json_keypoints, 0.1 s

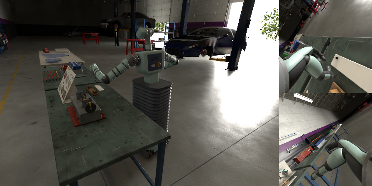R 403 -275 149, 21 98 -5, 98 -20 9, 81, tips 13 -10 103, 18 89 104, 3 90 105. L 518 393 91, 2 6 -100, -84 54 1, 12, tips 15 -22 91, 14 -56 92, 6 -37 62. Base. Camera -1099 1230 666, 66 -64 -38, -69 -72 2
{"right": {"points": [378.0, -392.3, 155.4, 353.6, -265.0, 144.2, 451.8, -285.2, 153.4], "thumb": [12.6, -10.3, 103.3], "index": [17.8, 89.0, 104.3], "middle": [3.4, 89.6, 105.3]}, "left": {"points": [515.1, 386.8, 211.1, 504.6, 402.0, 91.5, 531.2, 384.9, 91.2], "thumb": [14.6, -22.3, 90.6], "index": [14.3, -56.3, 91.7], "middle": [5.6, -36.6, 62.1]}, "base": [0.0, 0.0, 0.000]}

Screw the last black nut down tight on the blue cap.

{"right": {"points": [377.9, -392.4, 155.5, 353.6, -265.1, 144.2, 451.7, -285.3, 153.7]}, "left": {"points": [541.3, 363.6, 181.7, 528.4, 373.9, 61.8, 555.1, 357.1, 61.6], "thumb": [15.2, -22.8, 90.6], "index": [14.2, -56.3, 91.6], "middle": [5.7, -36.6, 62.2]}}
